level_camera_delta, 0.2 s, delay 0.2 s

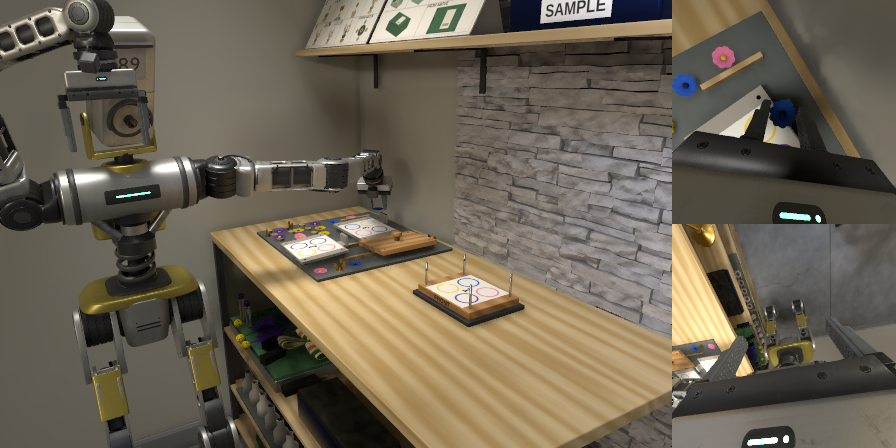R -404 121 942, 0 100 0, -88 0 -48, 110. L 128 486 1784, 14 86 48, 96 0 -28, 37. Base. Camera 571, -1 29 96, 100 4 0

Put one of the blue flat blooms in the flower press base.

R499499503500500500500 L499500502500500500498 B529500498
